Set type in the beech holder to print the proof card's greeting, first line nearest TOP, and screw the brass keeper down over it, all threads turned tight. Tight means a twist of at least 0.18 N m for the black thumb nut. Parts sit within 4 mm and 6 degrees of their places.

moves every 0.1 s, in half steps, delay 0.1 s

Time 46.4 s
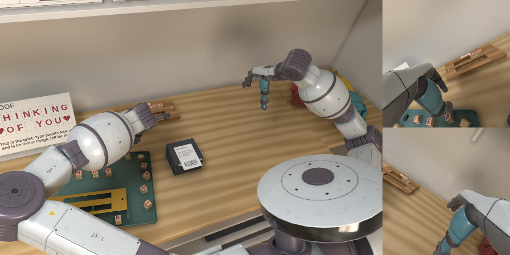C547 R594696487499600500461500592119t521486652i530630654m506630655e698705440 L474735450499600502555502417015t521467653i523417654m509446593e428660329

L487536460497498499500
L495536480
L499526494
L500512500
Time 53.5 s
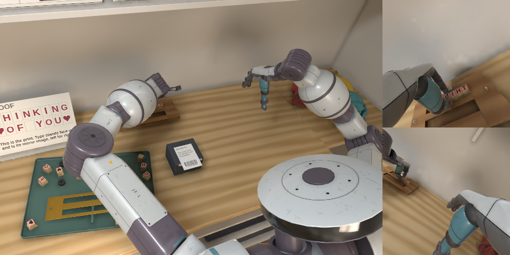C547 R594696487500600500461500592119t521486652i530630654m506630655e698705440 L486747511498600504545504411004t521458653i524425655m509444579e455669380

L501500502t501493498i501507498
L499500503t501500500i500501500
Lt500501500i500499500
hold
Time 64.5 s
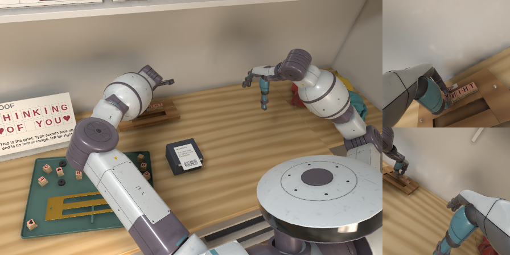C547 R594696487500600500461500592119t521486652i530630654m506630655e698705440 L481746510502600493545493411004t522460653i524426654m509445579e458665381

L506506495511500504500
L506504499505500502500
hold
hold
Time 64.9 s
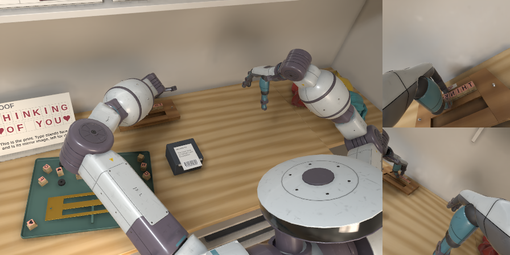C547 R594696487500600500461500592119t521486652i530630654m506630655e698705440 L481747509498600502545503411004t521459653i524426655m509445579e455663378

hold
hold
L501502502t503489497i502511497
Lt501496499i501504499
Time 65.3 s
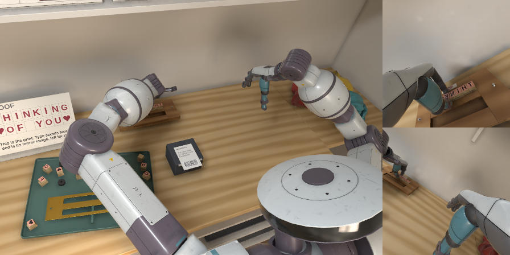C547 R594696487500600500461500592119t521486652i530630654m506630655e698705440 L481747509498600503546503411004t521459653i524426655m509445579e455663378

L501500502t500501500i500499500
hold
L501498502t500501500
L501496502t500501500i500499500
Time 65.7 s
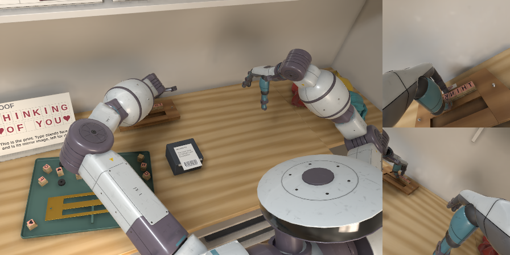C547 R594696487500600500461500592119t521486652i530630654m506630655e698705440 L481747509498600502545503411006t521461653i524424655m509445579e456663378

L500490500t500503500i499497500
L499478498
L500458491500502500500m500500502e496474487
L504442480500506500500i500499500m500503505
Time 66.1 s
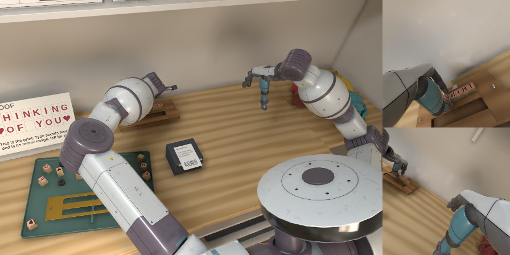C547 R594696487500600500461500592119t521486652i530630654m506630655e698705440 L482745509498600502545503411010t521463653i523421655m509445579e455663378

L506448454500514500500i500499500m500501509
L507468428500520500500t501501500i500498500m500500506e452476435
L508488398497528499500t500503500i499497500m500500504e438486415
L509496379497534499500m499500503e432490398
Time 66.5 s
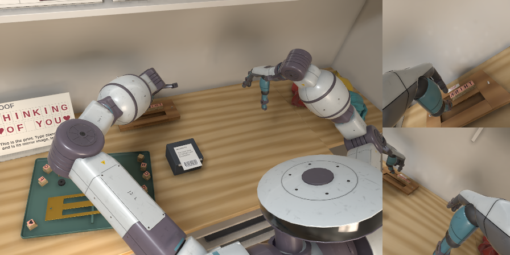C547 R594696487499600500461500592119t521486652i530630654m506630655e698705440 L483735501498600503537504407011t521464653i523420655m509446587e450657369

L512502367497536499500i500498500m499499504e432498389
L513502364496538497500m500500503e435502383
L513502364495538498500m500500503e443508385
L513502364495538498500m500500502e445530384
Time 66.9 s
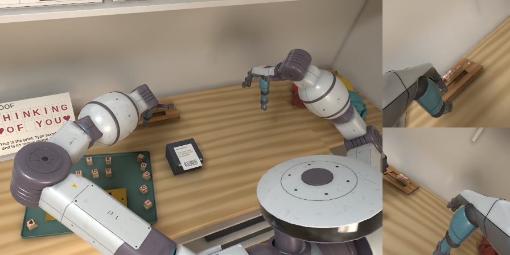C547 R594696487499600500461500592119t521486652i530630654m506630655e698705440 L485735475498600503513504401015t521467653i523417655m508446591e436655347

L513506364495538498500e446554382
L511504365495538498500e456544379
L511504365495538498500e467530380
L513502364495538498500e475532381
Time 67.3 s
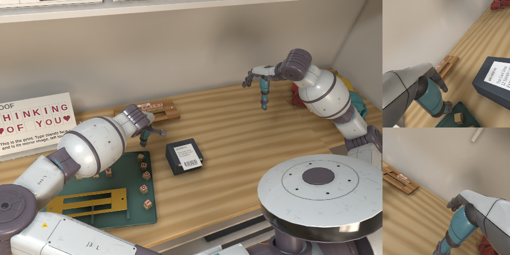C547 R594696487499600500461500592119t521486652i530630654m506630655e698705440 L488735447498600502487502401015t521467653i523416655m508446592e426663322

L514500366496538497500e482538382
L514502366496538497500e486554382
L513504364495538498500
L512504367495536498500
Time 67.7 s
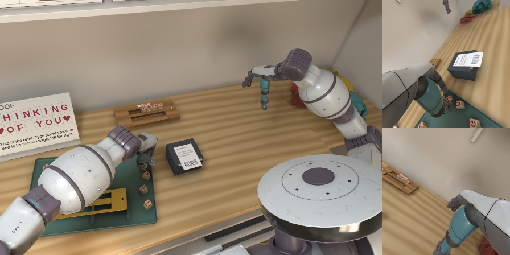C547 R594696487499600500461500592119t521486652i530630654m506630655e698705440 L491734419498600502461501408015t521467653i523416655m508446592e422671297

L511504378495534498500
L510508394495530498500
L507522425495522498500
L504536454496514497500
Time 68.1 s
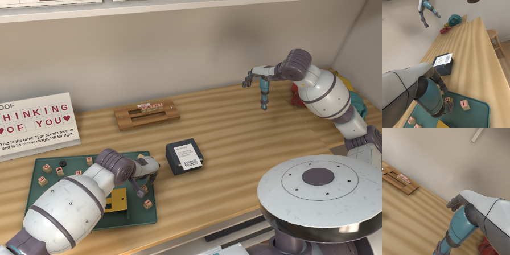C547 R594696487499600500461500592119t521486652i530630654m506630655e698705440 L493735394499600501440500420015t521467653i523416655m508446592e423681274

L501536479
L500526491497502499500
L501512497
hold
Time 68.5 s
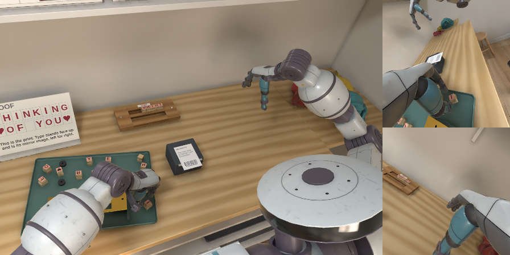C547 R594696487500600500461500592119t521486652i530630654m506630655e698705440 L494741388500600500435500424015t521467653i523416655m508446592e424684269

hold
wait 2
L504508504
L510516506
L510520506
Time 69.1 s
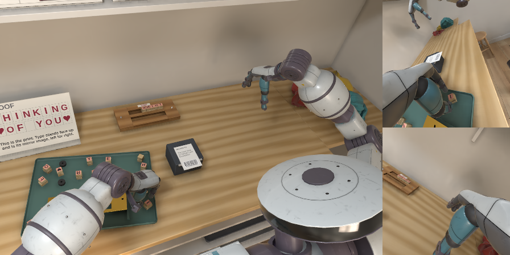C547 R594696487500600500461500592119t521486652i530630654m506630655e698705440 L494742388500600500435500424015t521467653i523416655m508446592e424684269

L507520505500502500500
L504520503
L500518500500500500500
L500512500
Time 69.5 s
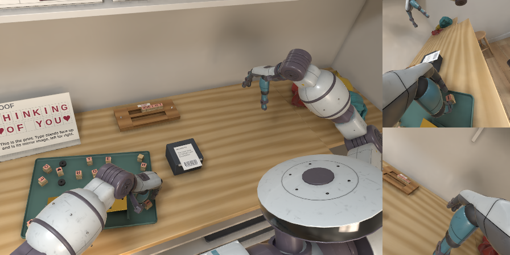C547 R594696487500600500461500592119t521486652i530630654m506630655e698705440 L496747389500600499435499424015t521467653i523416655m508446592e423684272

L500510500t500499501i500503500
L500508500t500496500i500506500
L500506500t500492500
Lt500495500i500506500
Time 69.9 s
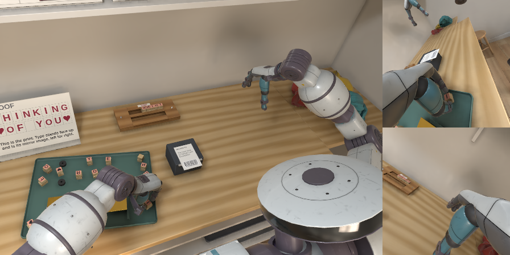C547 R594696487500600500461500592119t521486652i530630654m506630655e698705440 L496749389500600499435499424013t521466653i523419655m508446592e423684272

Lt500496500i501506500
Lt500496500
Lt501494498i501506498m500500499
Lt502488496i502511496m500500496
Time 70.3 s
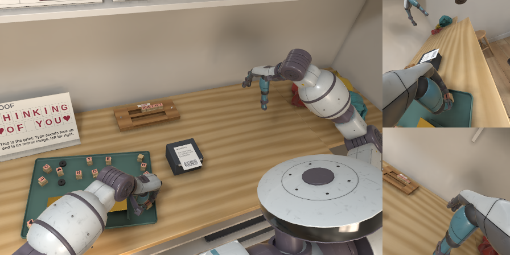C547 R594696487500600500461500592119t521486652i530630654m506630655e698705440 L496749389500600499435499424005t521461654i524424656m508446592e423684272

Lt501485495i502514495
Li502515495m500500496
Lt501485496i502516495m500500496
Lt502485496m500500496
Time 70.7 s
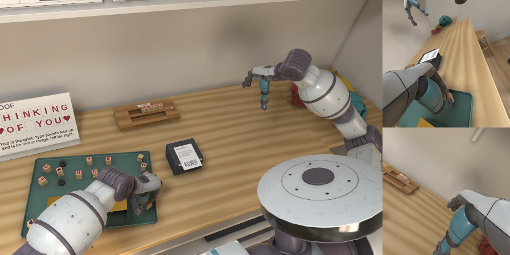C547 R594696487500600500461500592119t521486652i530630654m506630655e698705440 L496749389500600499435499424003t521459653i524425655m509446588e423684272

L500492500m500500496
L500480500
L500456504m500500496
Re498500501 L499440512500496500500e498478510
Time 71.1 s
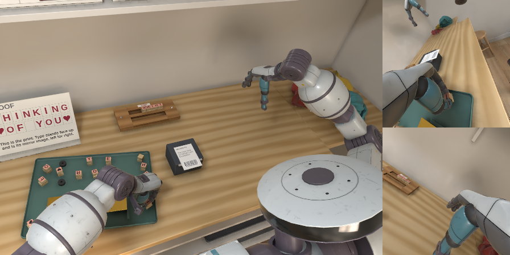C547 R594696487500600500461500592119t521486652i530630654m506630655e698705440 L496747389500600500435499424003t521459653i524425655m509446584e423684272

L496440533500490500500m500500496
L492452555497484499500
L485476588497476499500m500499498
L481492610497470499500
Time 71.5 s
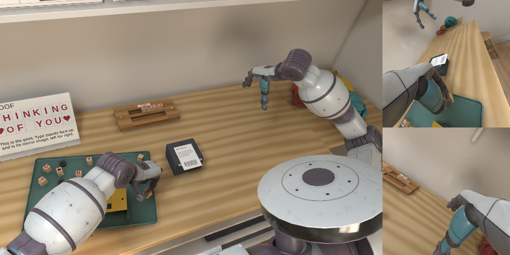C547 R594696487500600500461500592119t521486652i530630654m506630655e698705440 L495736395500600499440499420003t521459653i524425655m509445579e422679277

L479500624498464501500e497460606
Re502498499 L477500630498462501500e502458613
L478500631499462503500e508466615
L479498633501462502500e514470614
